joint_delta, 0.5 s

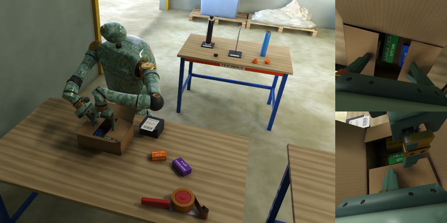R joints 76 -11 -51 67 110 -106 -17, 490 184 114, -29 60 -75, 91 42 -1, 0. L joints 98 56 -78 111 130 -121 120, 499 270 128, 0 1 -100, 40 -92 -1, 110. Torso joints 198. Base. Camera 1293 1365 1149, -64 -52 -57, -65 76 5

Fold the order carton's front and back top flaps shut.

R533573487720590459699500 L477501504501474521486500 B500500500
